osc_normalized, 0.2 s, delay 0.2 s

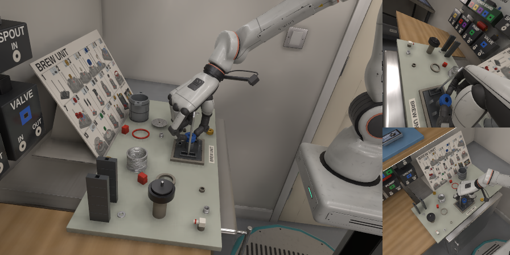R 554 48 909, 0 0 -100, 67 74 0, 16, tips 24 40 154, 25 90 157, 9 64 89, -14 61 80, -31 59 72. Base. Camera 497 716 1342, 7 -86 -51, -98 -15 12

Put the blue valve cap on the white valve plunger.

[0.001, -0.004, -0.021, 0.000, 0.000, 0.000, 0.99, 0.000, 0.000, 0.000, 0.000, 0.000, 0.000, 0.000, 0.000, 0.000, 0.000, 0.000, 0.000, 0.000, 0.000, 0.000, 0.000, 0.000, 0.000]
